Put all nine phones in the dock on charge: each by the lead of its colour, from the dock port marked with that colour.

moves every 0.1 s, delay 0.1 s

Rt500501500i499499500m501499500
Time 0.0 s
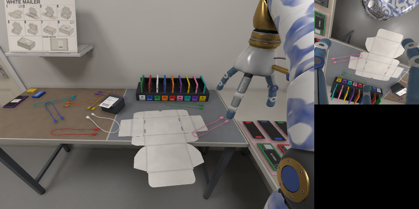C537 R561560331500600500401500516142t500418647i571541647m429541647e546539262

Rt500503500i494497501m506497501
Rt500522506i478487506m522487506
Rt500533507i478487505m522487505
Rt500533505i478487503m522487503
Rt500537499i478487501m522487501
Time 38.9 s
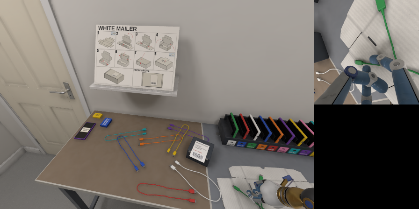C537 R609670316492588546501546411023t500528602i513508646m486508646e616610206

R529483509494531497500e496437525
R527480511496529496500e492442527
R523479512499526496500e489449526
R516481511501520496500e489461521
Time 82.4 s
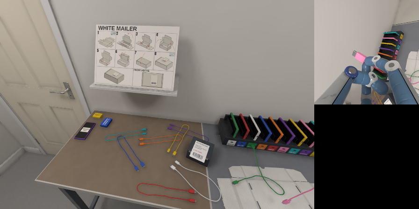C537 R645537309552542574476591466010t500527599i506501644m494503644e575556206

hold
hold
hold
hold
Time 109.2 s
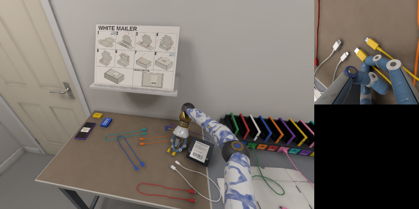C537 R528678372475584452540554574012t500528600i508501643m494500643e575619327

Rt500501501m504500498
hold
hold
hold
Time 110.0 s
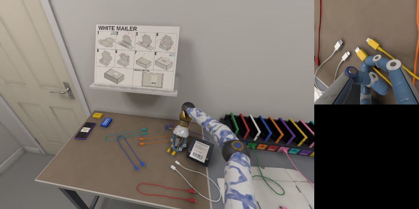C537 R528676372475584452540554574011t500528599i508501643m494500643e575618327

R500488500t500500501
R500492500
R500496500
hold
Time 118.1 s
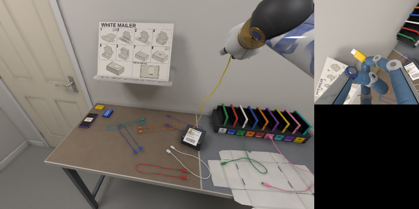C537 R563535366523542587489591459011t500528600i507501643m494501643e586549255

B447479500
B451481501
B457484501
B464487501
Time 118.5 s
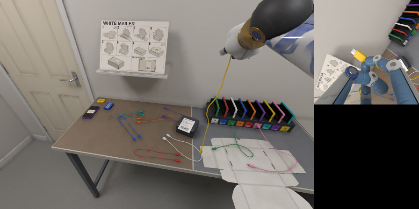C537 R563534366523542588489591459011t500528601i507501643m494501643e586549253

B472489500
B483493500
B493497500
B499497500
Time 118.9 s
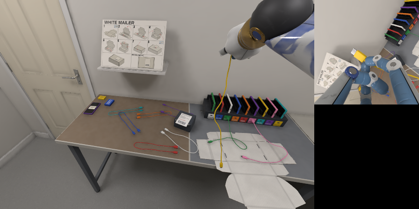C537 R563534366523542588489591459011t500528600i507501643m494501643e586549253

B500491500
B499484500
B499478500
B499472499
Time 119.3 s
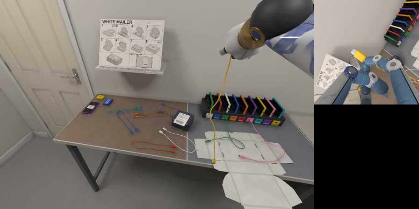C537 R563535366523542588489591459011t500528600i507501643m494501643e586549253

R500500500 B499466499
B498461499
B498457500
B498453500
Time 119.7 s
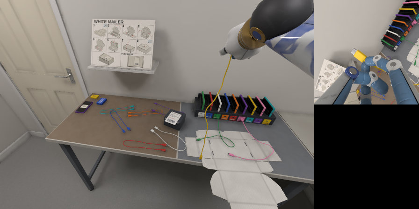C537 R563535366523542588489591459011t500528600i507501643m494501643e584549253

B498450499
B497447499
B497445499
B497444499
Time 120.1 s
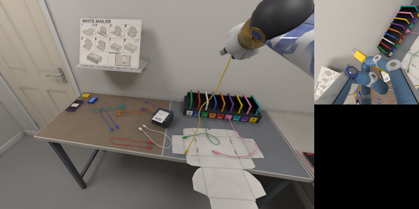C537 R563535366523542588489591459011t500528600i507501643m494501643e586549252

B498444499
B498445499
B498447499
B497449499
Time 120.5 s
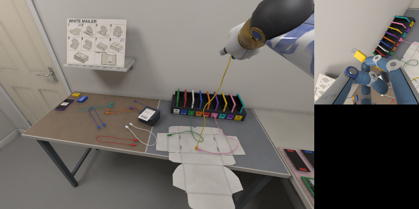C537 R563535366523542588489591459011t500528601i507501643m494501643e584549253

B498452500
B498455500
B498460499
B498465499
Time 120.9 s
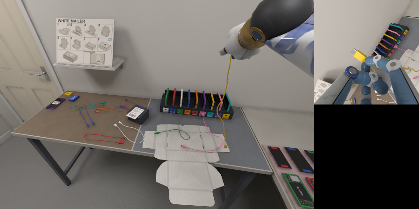C537 R563535366523542588489591459011t500528600i507501643m494501643e586549252

B499471499
B499477500
B499483500
B500489500
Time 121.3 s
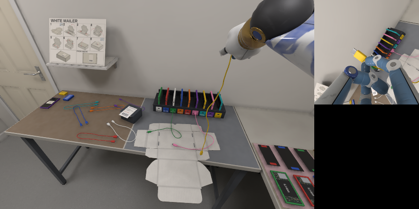C537 R563535366523542588489591459011t500528600i507501643m494501643e586549252

B501494500
B506492500
B516482500
B526470500
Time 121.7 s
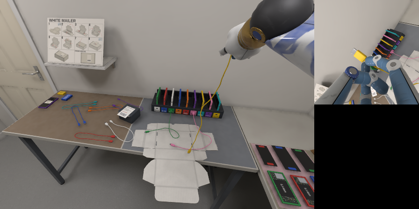C537 R563534366524542588490591459011t500528600i507501643m494501643e587549253

B533463500
B533462500
B528468500
B519478500
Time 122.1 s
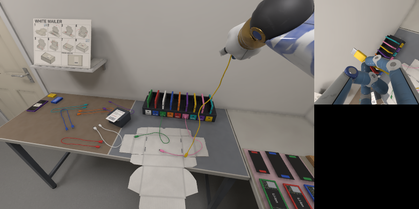C537 R563535366523542587489591459011t500528600i507501643m494501643e586549252

B509490500
hold
hold
hold
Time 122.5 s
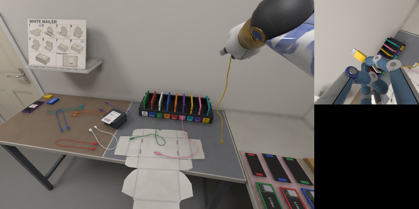C537 R563534366523542588489591459011t500528601i507501643m494501643e587549253

hold
hold
hold
hold
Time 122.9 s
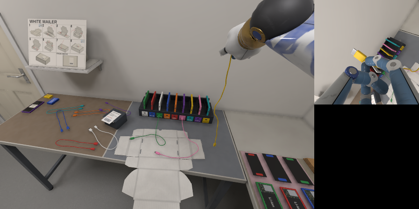C537 R563535366523542588489591459011t500528600i507501643m494501643e586549252

hold
hold
hold
hold
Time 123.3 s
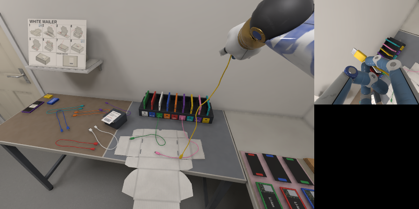C537 R563535366523542588489591459011t500528600i507501643m494501643e586549252

hold
hold
hold
hold
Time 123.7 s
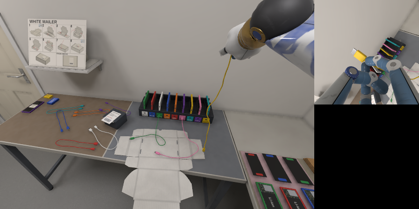C537 R563535366523542588489591459011t500528600i507501643m494501643e586549252

hold
hold
hold
hold
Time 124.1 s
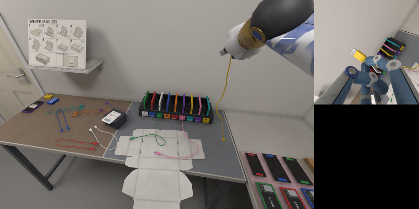C537 R563535366523542588489591459011t500528600i507501643m494501643e586549252

hold
R505500502
R511501505
R521501509
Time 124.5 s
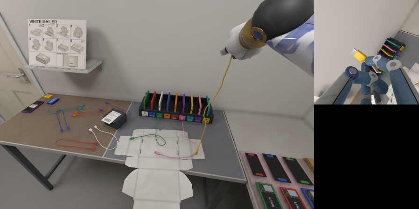C537 R565535367523542587489591459011t500528601i507501643m494501643e587550253

R529501513
R536502517
R540503518
R541502519
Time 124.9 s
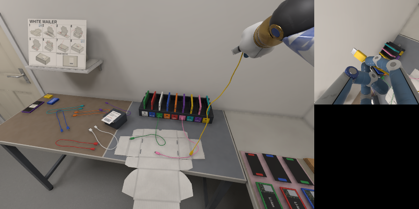C537 R580536374523543587489590459011t500528600i507501643m494501643e592553256

R541503518
R538506516
R534510513501501500500
R526518508
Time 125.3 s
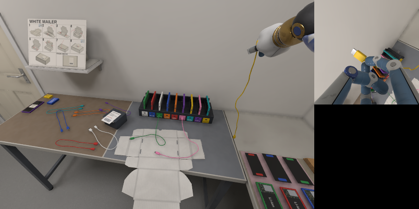C537 R596539381523543587489590459011t500528600i507501643m494501643e597557261

R517526502
R508530495499501500500
R500529488
R493524483497500501500
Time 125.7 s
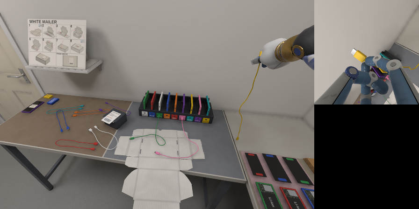C537 R600551380524543587489590459011t500528600i507501643m494501643e602561255

R489519479496499501500
R486516478495499501500
R485514476495499502500
R483514474494499502500
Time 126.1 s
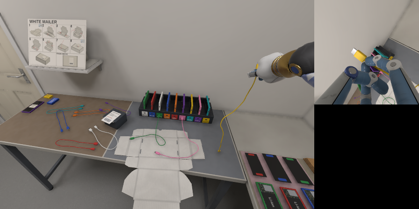C537 R594559369523549584487587453011t500528600i507501643m494501643e604562247

R482516471493500502500
R479517468491500502500
R477518465490500503500
R476520464489499503500
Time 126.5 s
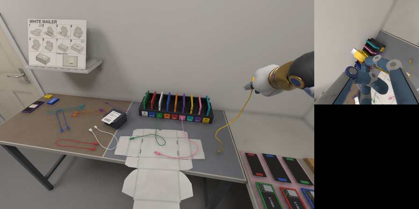C537 R585567354521559578485581443011t500528601i507501643m494501643e603562239

R476521462488499504500
R477523464487499504500
R479525469487499503500
R484532478488499503500
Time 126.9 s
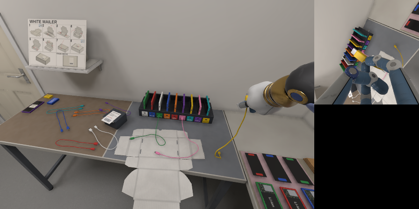C537 R577576341518571569483571432011t500528600i507501643m494501643e603564234

R489539488489498503500
R496546499489498503500e504503504
R499552506490497502500
R500554509490497502500
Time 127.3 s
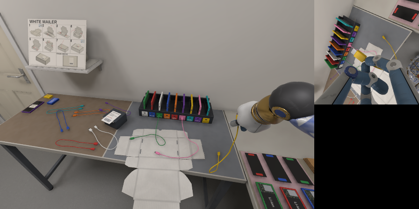C537 R574599339513582556483558420011t500528601i507501643m494501643e605565235

R502554509490497502500
R502552511491497502500
R502549514492497502500
R503544521493498501500
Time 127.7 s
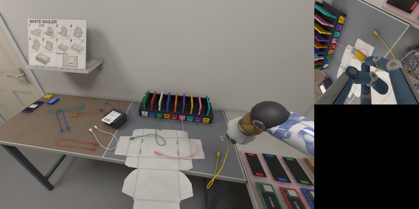C537 R574618343509588546485547413011t500528600i507501643m494501643e608567243

R505538528495498501500
R506531535497498500500
R507527540497499500500e503510543
R507525543498499500500
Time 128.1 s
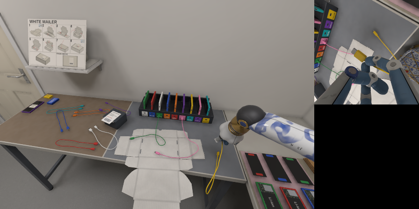C537 R577633357507591540487541410011t500528600i507501643m494501643e609570260

R508525544498499500500
R508524544498498500500
R507524544498498500500
R507524544499499500500
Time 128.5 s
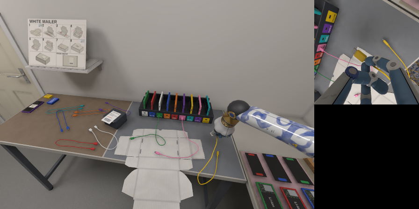C537 R580646378505593535489536407011t500528601i507501643m494501643e609577279

R507524544499499500500e495526541
R507525544498499500500e493530541
R508525543
R507523540499499499500
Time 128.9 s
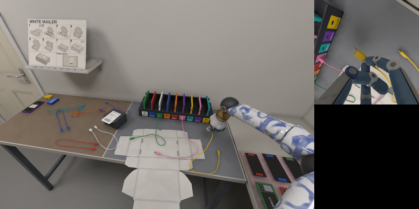C537 R582656394504595532490533406011t500528600i507501643m494501643e605589296

R506520536
R505518531500500500500
R505516526
R504513521
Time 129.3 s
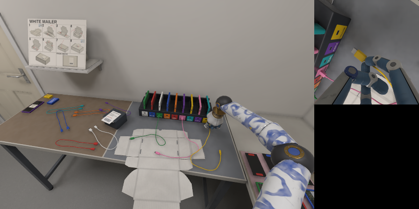C537 R584665407504595531491531405011t500528600i507501643m494501643e599599308

R503511517
R502508512
R502504507
R501501503
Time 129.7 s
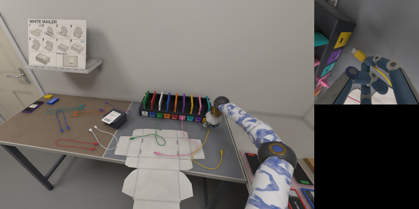C537 R585668412504595531491531405011t500528600i507501643m494501643e595603312

hold
hold
hold
hold
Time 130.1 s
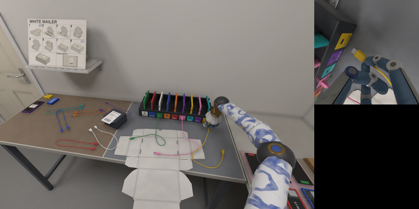C537 R585668413504595532491532406011t500528600i507501643m494501643e595603313

hold
hold
hold
hold
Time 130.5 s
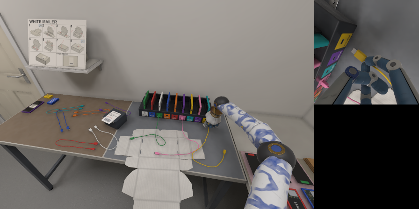C537 R585668413504595532491532406011t500528601i507501643m494501643e595603313

R500500500
hold
hold
hold
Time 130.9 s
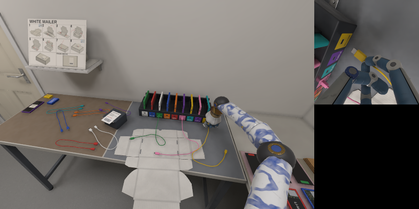C537 R585669413504595532491532406011t500528600i507501643m494501643e595603313

hold
R501500508500498500500
R503501516500497500500
R503502520500497500500
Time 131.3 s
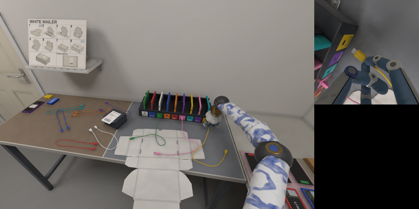C537 R586669416503595531493532405011t500528600i507501643m494501643e592605315

R502503518500497500500
R500504512
R497505505
R497505502
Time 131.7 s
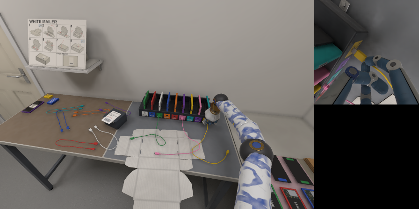C537 R586671421502595531495531405011t500528600i507501643m494501643e586609320

R497505501
hold
R500499501
R502497505
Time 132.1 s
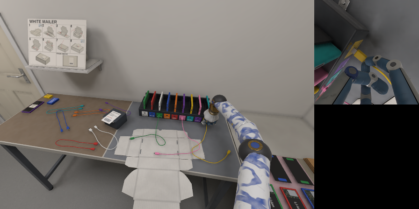C537 R585672422502595531495531405011t500528600i507502643m494501643e586610321

R502497507
R501498505
Rt500500501
Rt500500499i497496498
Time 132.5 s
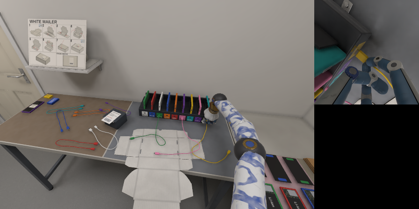C537 R586671423502595531495531405012t500528601i507504643m494503644e583611323

Rt500500498
R501500502502501500500
R501500501508502499500
R502500500514502498500m504496497
R501501499517502498500
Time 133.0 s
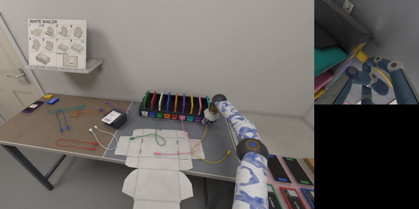C537 R586671424504592538494538408013t500528599i507505644m494504644e591608317

R500501499517502499500
R500501500518503499500e524493478
R501501500518503498500
R500501500518502498500
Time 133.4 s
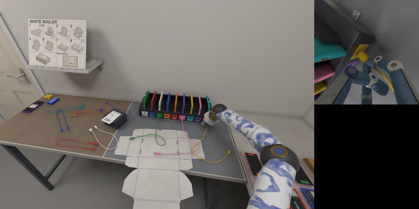C537 R586671424508580560492560420013t500528599i507505644m494504644e601604308

R500502499517502499500
R500503499517502499500
R500502500516502499500i496497498
R500501502511501499500i496498498
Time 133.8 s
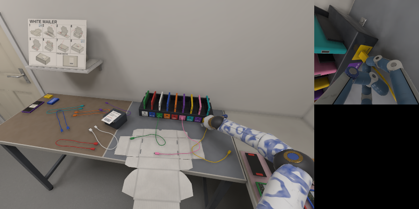C537 R586671423512563577491578438012t500528599i508503644m494503644e606605303

R500500504
Rt500500501
hold
Rt500500502
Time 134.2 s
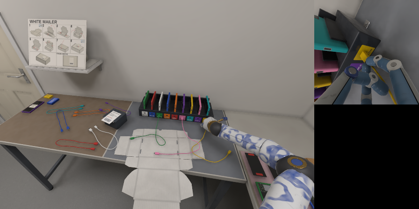C537 R586671424513558581491582443012t500528599i508503644m494503644e607607303

Rt500501502
R501500504
R502500509t500500498
R503500513
